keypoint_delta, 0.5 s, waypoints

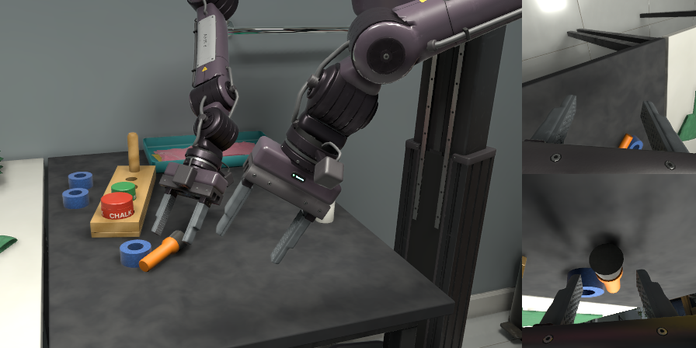R -145 448 907, -32 75 -57, 87 0 -49, 58. L -4 326 644, -49 87 -2, -87 -49 -4, 70. Base. Camera 487, 1 35 94, 100 -2 0

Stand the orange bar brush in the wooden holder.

R500519500525502486477501514 L500500501500499499499500499 B500500500
